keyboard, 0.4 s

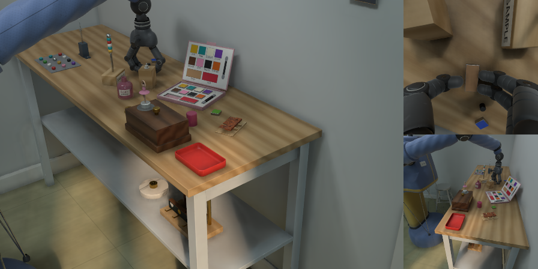R -239 706 1784, -1 100 1, -91 -1 42, 28, tips 0 -26 159, 15 24 161, -15 24 160. Base. Camera 717, -1 49 87, 100 3 0

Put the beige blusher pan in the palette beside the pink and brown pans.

> a1 f1 x9 thumb 0 -3 -1 index 0 0 -1 middle 0 0 -1
